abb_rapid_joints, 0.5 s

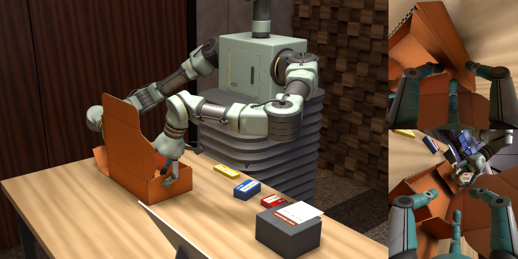R joints 42 39 -44 82 -71 78 141, 509 -93 99, -3 99 -16, 89 10 44, 59, tips 0 -41 146, 36 21 146, -21 21 145. L joints 80 37 -85 105 104 -87 5, 525 105 69, 18 -27 -95, -1 96 -28, 40, tips 0 35 145, 23 -15 143, -19 -11 142. Torso joints 296. Base. Camera 1166 1147 657, -56 -76 -34, -80 60 -1
T_ROB_R: MoveAbsJ [41.8,39.0,-43.6,82.3,-71.0,78.2,140.6], vmax, fine, tool0;
T_ROB_R: g_MoveTo 59.3;
T_ROB_R: Set_thumb [0.0,-41.2,145.9];
T_ROB_R: Set_index [36.3,21.2,146.2];
T_ROB_R: Set_middle [-20.7,21.2,144.7];
T_ROB_L: MoveAbsJ [80.2,37.0,-84.7,104.5,103.9,-86.5,5.1], vmax, fine, tool0;
T_ROB_L: g_MoveTo 40.2;
T_ROB_L: Set_thumb [0.0,34.9,145.2];
T_ROB_L: Set_index [23.0,-15.4,143.5];
T_ROB_L: Set_middle [-18.8,-11.0,142.1];
Set_torso [296.2];
Set_base [0.0,0.0,0.0];

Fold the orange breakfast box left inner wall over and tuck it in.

T_ROB_R: MoveAbsJ [41.6,38.5,-43.9,80.9,-71.0,78.9,139.9], vmax, fine, tool0;
T_ROB_R: g_MoveTo 68.5;
T_ROB_R: Set_thumb [0.0,-42.5,146.1];
T_ROB_R: Set_index [36.7,21.3,146.3];
T_ROB_R: Set_middle [-35.8,21.3,146.3];
T_ROB_L: MoveAbsJ [80.0,35.8,-85.5,102.0,105.5,-87.3,3.3], vmax, fine, tool0;
T_ROB_L: g_MoveTo 22.5;
T_ROB_L: Set_thumb [0.0,26.6,143.5];
T_ROB_L: Set_index [21.0,-12.3,143.3];
T_ROB_L: Set_middle [-17.9,-10.4,142.7];
Set_base [-0.1,0.0,0.0];
